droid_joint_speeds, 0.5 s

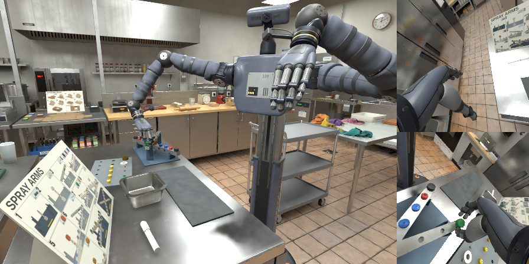R joints -51 119 -15 80 7 57 39, 362 -515 1030, 0 1 -100, 18 98 1, 30, tips 15 24 124, 24 69 125, 6 69 125, -10 40 66, -21 39 60. L joints 81 49 -53 107 63 -97 47, 562 237 1329, 0 0 -100, -100 0 0, 96, tips 15 12 123, 21 -106 124, 4 -106 125, -13 -107 122, -28 -104 102. Torso joints 890. Base. Camera 1100 383 1392, -77 -58 -26, -60 80 1

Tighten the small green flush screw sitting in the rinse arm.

[0.02, 0.00, -0.02, 0.01, 0.01, -0.02, 0.02, 0.78, 0.000, 0.008, 0.000, 0.000, -0.006, 0.000, 0.000, -0.010, 0.000, 0.000, 0.000, 0.000, 0.000, 0.000, 0.000, 0.00, 0.00, 0.00, 0.00, 0.00, 0.00, 0.00, 0.00, 0.000, 0.000, 0.000, 0.000, 0.000, 0.000, 0.000, 0.000, 0.000, 0.000, 0.000, 0.000, 0.000, 0.000, 0.000, 0.000, 0.000, 0.000, 0.000]
